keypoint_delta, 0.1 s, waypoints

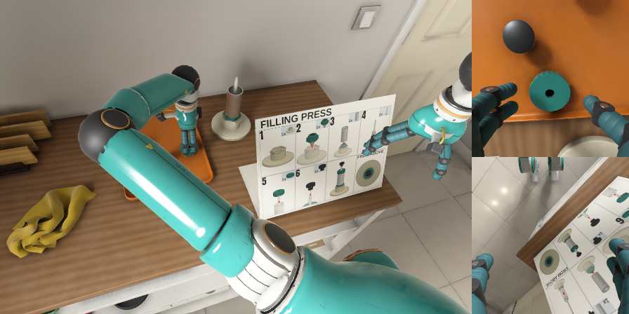R 403 474 366, 0 100 0, -91 0 42, 126, tips 0 -75 146, 12 74 147, -12 74 147. L -84 719 587, -1 100 0, -20 0 98, 75, tips 0 47 146, 12 -45 147, -12 -45 147. Base. Camera 772, 7 80 59, 100 -9 0

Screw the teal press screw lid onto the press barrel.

R500499500 L501503500500501493499501507t500496500i500504500m500504500 B500500500
